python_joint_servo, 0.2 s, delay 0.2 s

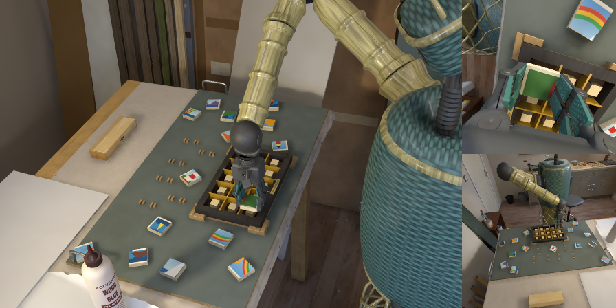R joints 123 29 50 131 -79 -56 -3, 521 -48 1003, -1 0 -100, 100 2 -1, 51. Torso joints 716. Base. Camera 85 961 2073, 34 -70 -63, -92 -38 -8
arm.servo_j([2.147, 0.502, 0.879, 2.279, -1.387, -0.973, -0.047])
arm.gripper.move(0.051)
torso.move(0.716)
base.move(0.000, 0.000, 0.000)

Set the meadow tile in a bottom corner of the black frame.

arm.servo_j([2.135, 0.491, 0.878, 2.273, -1.397, -0.959, -0.033])
arm.gripper.move(0.046)
base.move(0.000, 0.000, 0.001)
